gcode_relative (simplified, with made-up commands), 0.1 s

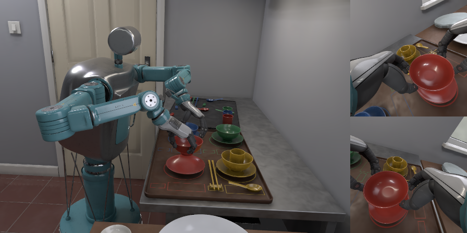R 496 -322 118, 6 38 -92, 96 -27 -4, 43, tips 12 18 124, 20 78 126, 4 76 125. L 515 -209 117, -7 -38 -92, -100 7 5, 44, tips 13 -18 124, 20 -77 125, 4 -76 125. Base. Camera 609 -1213 553, -15 93 -34, 98 17 3

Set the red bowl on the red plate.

T1 G91 G1 X-0.5 Y-4.6 Z-13.3 A0.0 B0.0 C0.0 S41.5
T2 G91 G1 X-1.4 Y-3.8 Z-14.8 A0.0 B0.0 C0.0 S42.8
